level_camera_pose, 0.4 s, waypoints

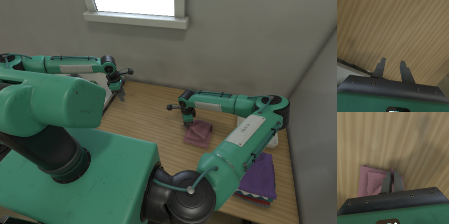R 60 828 590, 1 100 -1, -10 1 100, 7. L -294 698 703, 9 99 -4, 6 -5 -100, 38. Base. Camera 871, -4 77 64, 100 5 0
R515707397501600499490501600007 L427675426509599496506495400038 B500500500

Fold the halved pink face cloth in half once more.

R514707396500600499488501599017
